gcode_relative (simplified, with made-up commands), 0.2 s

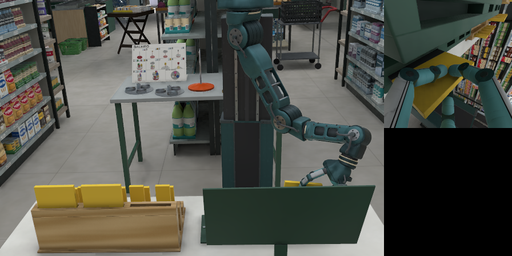R 377 205 984, 0 -85 -53, -44 -48 76, 10, tips 0 -10 150, 9 5 150, -17 10 154. Base. Camera 1604 69 1696, -91 -17 -37, -16 99 -5

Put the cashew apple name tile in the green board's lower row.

G91 G1 X0.5 Y-3.8 Z-9.1 A2.2 B0.0 C0.0 S0.0
